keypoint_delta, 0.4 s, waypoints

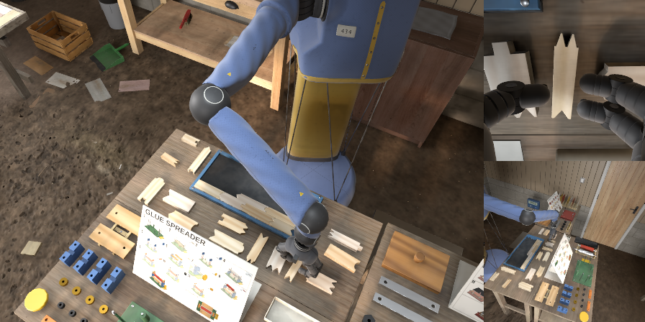R 180 1284 476, -1 100 0, 83 1 -56, 28, tips 0 -26 159, 15 24 160, -15 25 160. Base. Camera 1326, -1 81 58, 100 1 0

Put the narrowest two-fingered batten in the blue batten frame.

R500523500500501500499501499t500500500i500500500m500500500 B500500500
